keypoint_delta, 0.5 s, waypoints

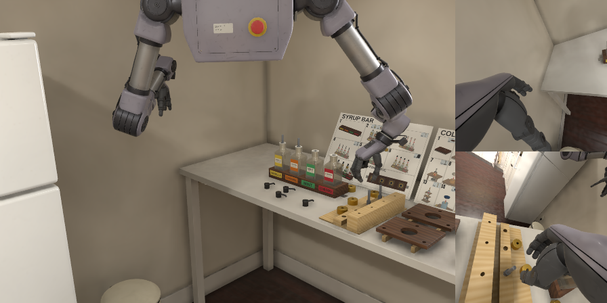R 483 577 1526, 1 100 0, -100 1 -7, 34, tips 15 23 124, 23 71 125, 5 71 125, -11 40 66, -27 38 59. L -262 347 1739, 0 100 0, -8 0 -100, 96, tips 15 12 123, 26 -105 124, 5 -106 125, -16 -106 122, -40 -102 103. Base. Camera 703, -1 29 96, 100 4 0

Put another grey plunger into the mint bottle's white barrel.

R509520487504500500496499498t500501500i500500500m500500500r500500500l500500500 L500500500500500501500500501t500500500
